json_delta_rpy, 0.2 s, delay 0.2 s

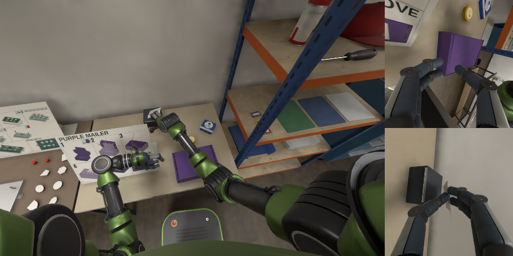R 680 163 162, 78 54 -31, 26 18 95, 0, tips 0 -7 144, 12 6 146, -12 7 146. L 394 131 156, 16 -63 -76, 16 -75 64, 21, tips 0 20 145, 12 -19 147, -12 -19 146. Base. Head -6 56. Camera 105 -5 862, 56 -6 -83, -10 -99 0

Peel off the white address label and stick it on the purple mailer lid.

{"right": {"position": {"x": -37.4, "y": -34.1, "z": 4.2}, "rotation": {"roll": 1.2, "pitch": 1.1, "yaw": 0.0}}, "left": {"position": {"x": -0.3, "y": -0.5, "z": 0.2}}}
